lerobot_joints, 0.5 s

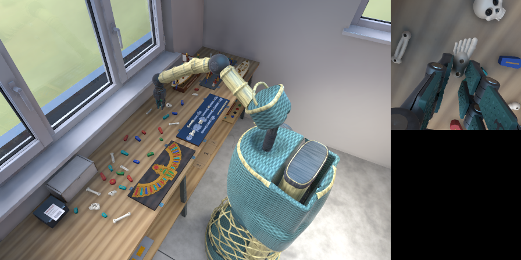R joints 122 4 17 69 -20 -55 82, 934 -136 80, 1 1 -100, -91 -42 -2, 20. Torso joints 522. Base. Camera -178 785 1348, 44 -52 -73, -76 -65 1
{"j1.pos": 122.2, "j2.pos": 4.5, "j3.pos": 17.2, "j4.pos": 69.1, "j5.pos": -19.9, "j6.pos": -55.5, "j7.pos": 82.3, "grip.pos": 18, "t1.pos": 522.4, "forward.pos": 0.0, "left.pos": 0.0, "turn_left.pos": 0.0}

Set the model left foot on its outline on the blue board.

{"j1.pos": 128.9, "j2.pos": 12.3, "j3.pos": 12.1, "j4.pos": 82.4, "j5.pos": -22.1, "j6.pos": -49.3, "j7.pos": 81.6, "grip.pos": 15, "t1.pos": 523.4, "forward.pos": 0.0, "left.pos": 0.0, "turn_left.pos": 0.0}
